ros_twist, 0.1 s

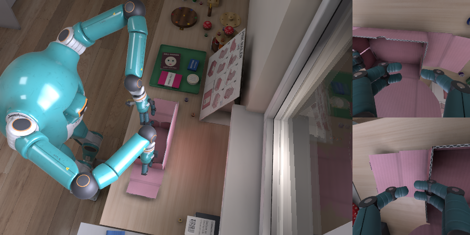R 511 -151 882, 2 -21 -98, -6 98 -21, 10, tips 0 -14 129, 12 13 130, -12 12 131. L 473 63 941, 35 -10 -93, -2 99 -11, 35, tips 0 27 130, 12 -25 131, -12 -25 131. Base. Camera 725 -656 2234, -10 50 -86, 97 24 3

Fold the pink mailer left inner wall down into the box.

right_twist: {linear: {x: 0.000, y: 0.000, z: 0.000}, angular: {x: 0.00, y: 0.00, z: 0.00}}
right_gripper: {position: 0.015}
right_thumb: {thumb_x: 0.000, thumb_y: 0.000, thumb_z: 0.000}
right_index: {index_x: 0.000, index_y: 0.000, index_z: 0.000}
right_middle: {middle_x: 0.000, middle_y: 0.000, middle_z: 0.000}
left_twist: {linear: {x: 0.013, y: 0.273, z: -0.028}, angular: {x: -0.32, y: 0.80, z: -0.09}}
left_gripper: {position: 0.035}
left_thumb: {thumb_x: 0.000, thumb_y: 0.000, thumb_z: 0.000}
left_index: {index_x: 0.000, index_y: 0.000, index_z: 0.000}
left_middle: {middle_x: 0.000, middle_y: 0.000, middle_z: 0.000}
cmd_vel: {linear: {x: 0.000, y: 0.000}, angular: {z: 0.00}}
